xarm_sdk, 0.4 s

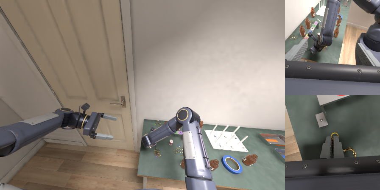R 508 -106 795, 46 -20 -86, -39 -92 0, 4. L 379 130 1187, 0 -92 -40, -100 -3 7, 110. Base. Camera 61 -5 1608, 82 -5 -57, -6 -100 0
right.set_servo_cartesian([508.5, -105.9, 795.4, 180.0, -30.1, -22.9])
right.set_gripper_position(34)
left.set_servo_cartesian([378.7, 129.7, 1187.2, 169.6, -66.0, -78.6])
left.set_gripper_position(850)
base.move(0.0, 0.0, 0.0)

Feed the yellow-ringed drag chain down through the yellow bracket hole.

right.set_servo_cartesian([507.4, -106.5, 807.6, 180.0, -30.0, -22.9])
right.set_gripper_position(0)
left.set_servo_cartesian([378.5, 129.6, 1187.4, 169.7, -66.0, -78.7])
base.move(-0.1, 0.0, 0.0)
